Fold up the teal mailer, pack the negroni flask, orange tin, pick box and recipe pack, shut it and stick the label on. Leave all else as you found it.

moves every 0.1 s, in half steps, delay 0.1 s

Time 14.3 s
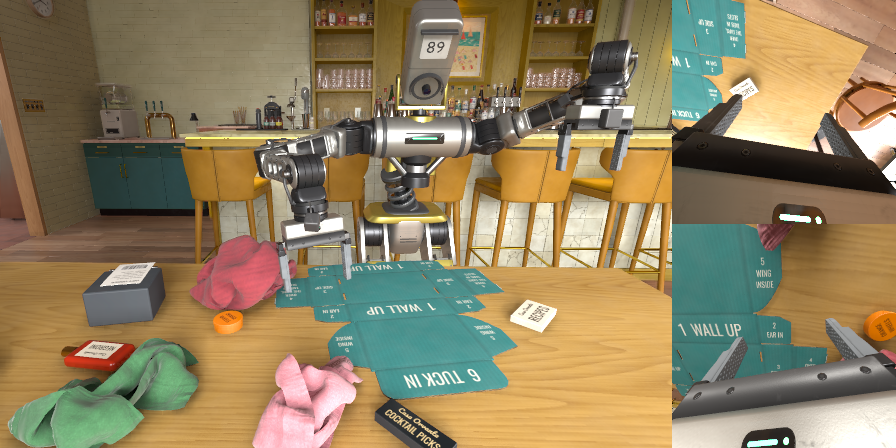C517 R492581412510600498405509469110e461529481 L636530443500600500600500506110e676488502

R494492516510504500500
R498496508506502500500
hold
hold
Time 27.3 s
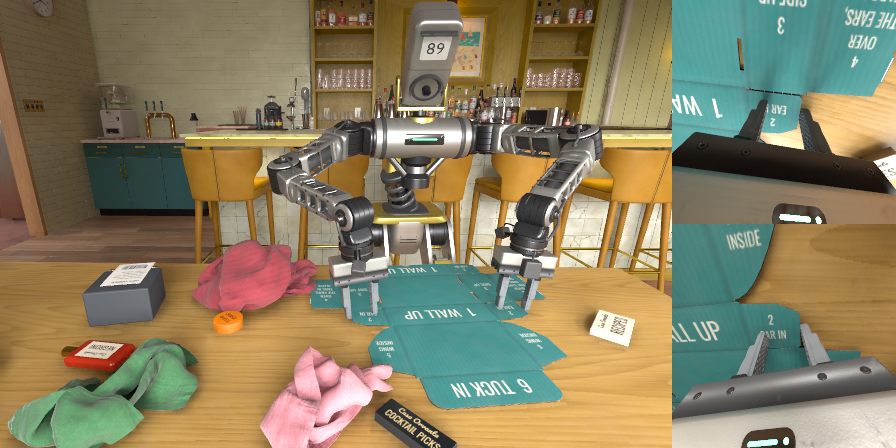C517 R518602418508600502402508480045e473538474 L600602424492600501599509495045e651520473

R578498492 L554498479500506504500
R574498492500502496500 L550496479500506504500
R566498493500502496500 L542498481498506504500
R546498497 L520498490
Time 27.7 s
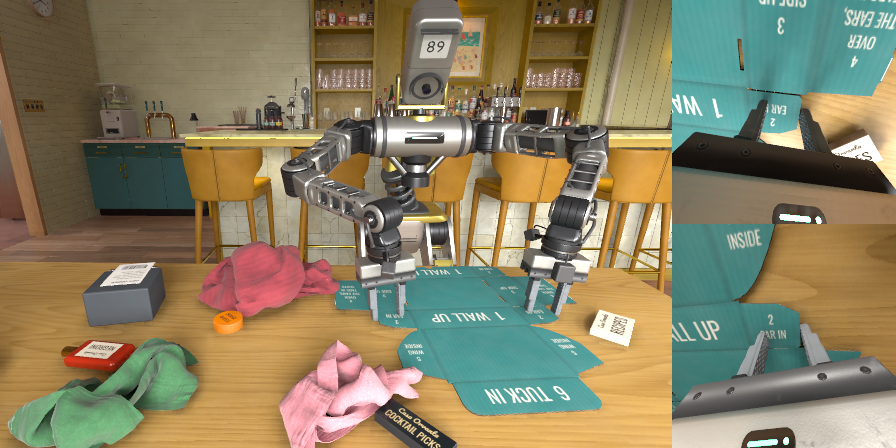C517 R529603416508600502402508482045e480539471 L612602420491600501599509492045e655520475

L500498496
L490498500500502504500
L488498500
hold
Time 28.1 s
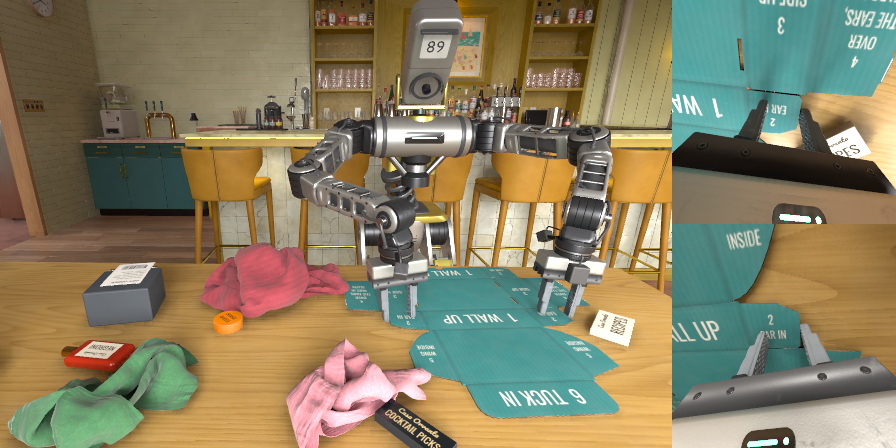C517 R533603415508600502402509483045e483539470 L616603419491600501599509491045e656521476

R512496500498498496500 L486496500498502504500
R512494500488500494500 L486494498486500504500
R514492500474502491500 L486492498472496507500
R516490502468506491500 L486488500468494507500
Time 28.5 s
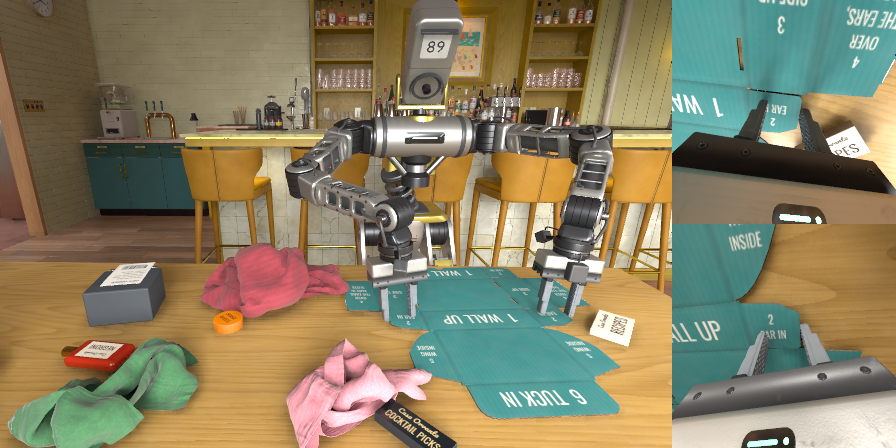C517 R533602415510599492402508483045e479540472 L616602419491599491599508492045e660519478

R516488500468510491500 L484486498468490507500
R516486498478518490500 L484486496476482506500e514480510
R516482498488526490500 L482482496486474508500e504480504
R518474498496522482500 L482472496494478518500
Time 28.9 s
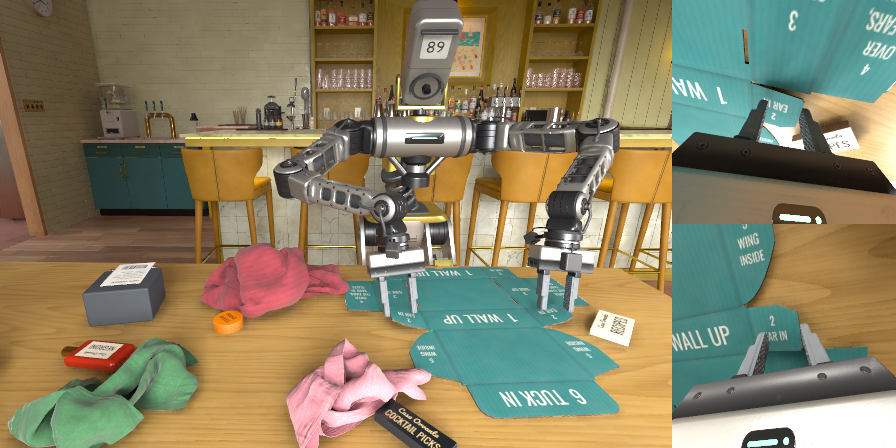C517 R534600415511596475401509493045e474540475 L616600418492596474600509502045e664516480

R522464500497514472500 L478464496497486528500
R528460501499506466500 L472460499497494534500
R532462503501502462500e476498516 L466460499497500538500
R534466503503496462500 L462466501499504538500
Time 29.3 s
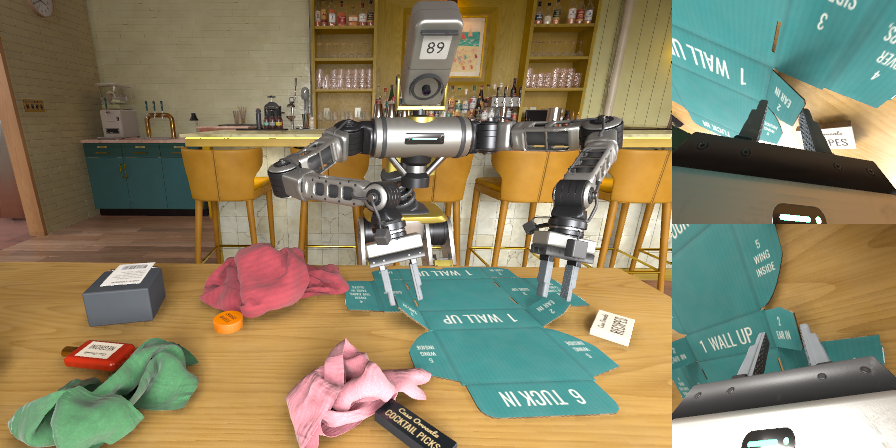C517 R538592414526592472404527502044e470540477 L612592418477593470596527511044e669515484

R534468501505492466500 L464468499503506536500
R540478503513486476500 L460478499513514526500
R548490503520480488500 L454490499518520514500
R556506503524480495500 L444506499524522507500
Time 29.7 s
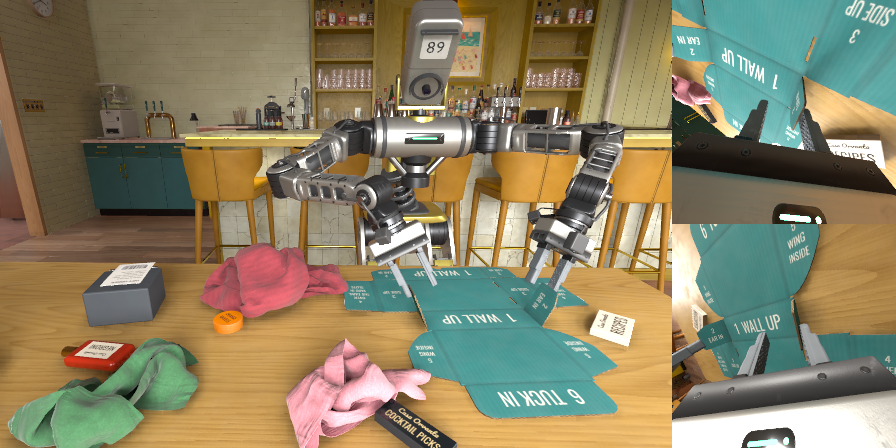C517 R547587415547587484412547497044e472541476 L603586417454587480588547505044e669520484

R560522503526482499500 L440522499526518503500
R558534503520488500500 L442534499520512502500
R550540503510494500500 L448540499510506500500e449520473
R536544503 L462542499504502500500e462518481
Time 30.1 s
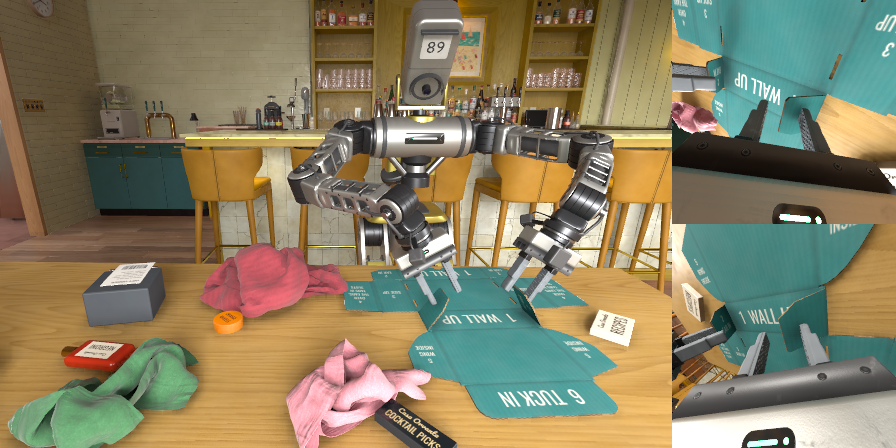C517 R559593416548587502413548496044e486544470 L590593417452587498587548504044e656525476

R526542501 L474542499
R514528500 L488528500
L496510500
hold
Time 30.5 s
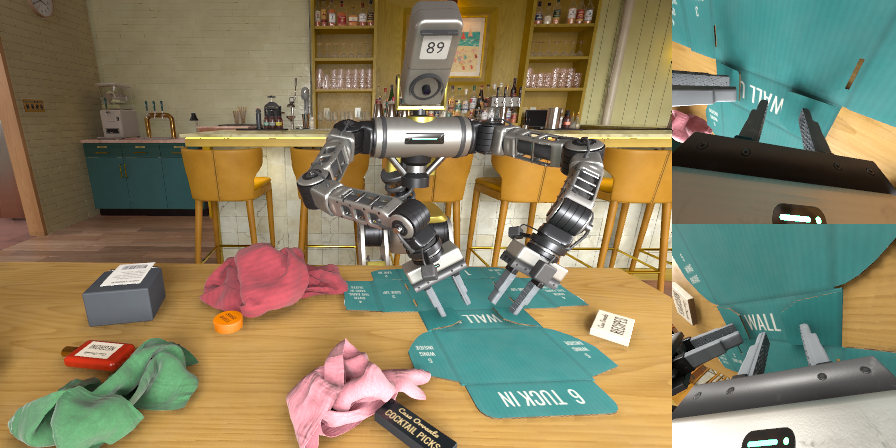C517 R562598416548588501412548496044e489546470 L587598417452588498588548504044e653528474

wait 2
R490480500502500502500 L510478500500500498500
R476450499500500508500 L524450501500500492500
R460424497498500518500e478446490 L542424501500500482500
R450422503499500526500e480438488 L550422507501500474500
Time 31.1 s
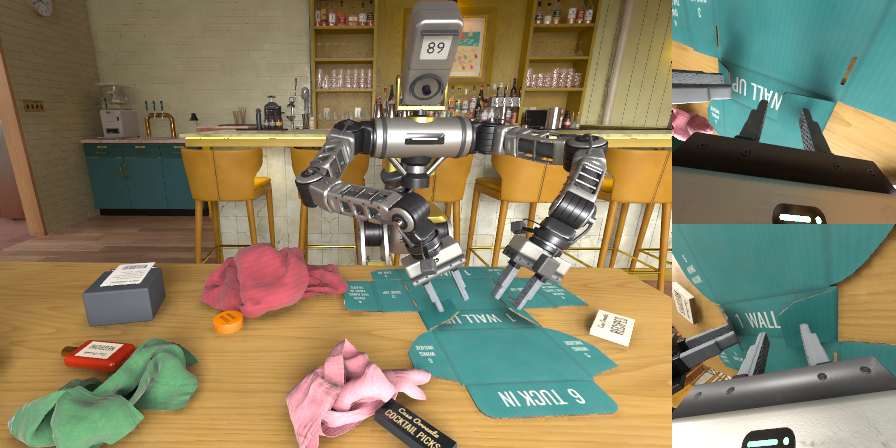C517 R560593416545589502411545496044e488543469 L590593417455589498589546504044e655524475

R439440525499500528500e462450501 L559440529501500472500
R433464551499500526500 L561464557501500474500
R435482569498500522500 L560482575500500476500e553458539
R440496579498498518500 L554496583500502480500e555466545
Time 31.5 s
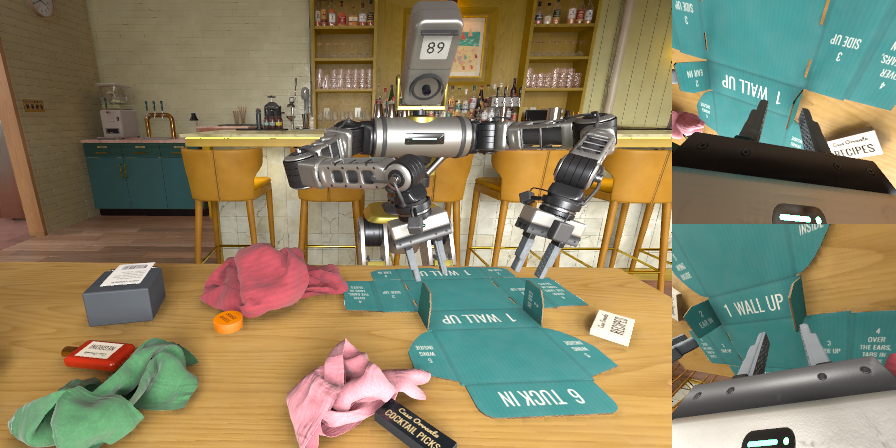C517 R546580423525597500403525496044e476532471 L603580425475597498597525504044e664509481

R450508587496496514500 L544508589498504486500e553476547
R460514591494494510500 L532514593496506490500e551486549
R470518593494492506500 L522516596494508494500e547494549
R474522595494492504500 L516520596492508494500
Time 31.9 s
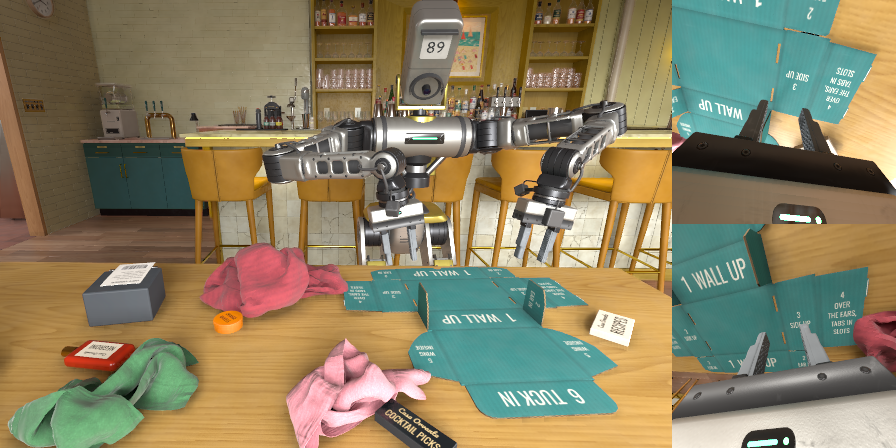C517 R536581442516599497402516492044e463532480 L612581445484599496599516500044e675506492

R478522594492492504500 L514520596492508494500
R478520592492490504500 L514520594492510496500
R480518580492492504500 L514518582494508496500
R485516564494494504500 L509516568496506496500
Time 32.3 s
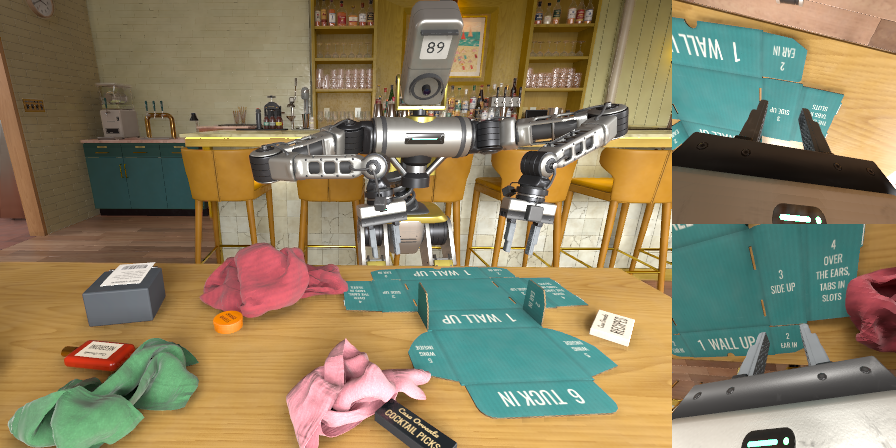C517 R531586462513599491402512484044e454533489 L615585465487599490599512493044e684508502

R493510536498496502500 L505510538498504498500
R496502512
hold
L500500500
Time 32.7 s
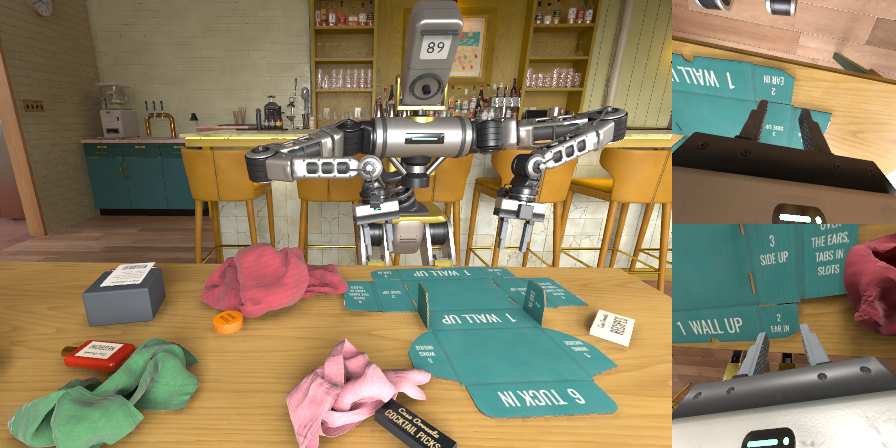C517 R529587468512599490402510482044e452533491 L616587472488599488599511491044e685509505

hold
hold
R500520496504510500500 L498518498504490500500e492498486
R498538494510520500500 L498536496510480500500
